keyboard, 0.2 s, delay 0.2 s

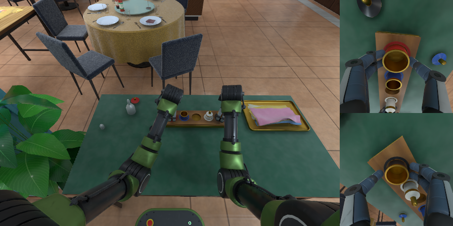R 286 669 508, 0 100 0, -48 0 -88, 57, tips 0 -37 145, 12 36 146, -12 36 147. L 10 669 511, 0 100 0, 0 0 100, 46, tips 0 32 145, 12 -31 146, -12 -31 146. Base. Head 0 52. Camera 727, 0 79 61, 100 0 0

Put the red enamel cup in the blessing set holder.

L> z7 thumb 0 7 1 index 0 -7 1 middle 0 -7 1
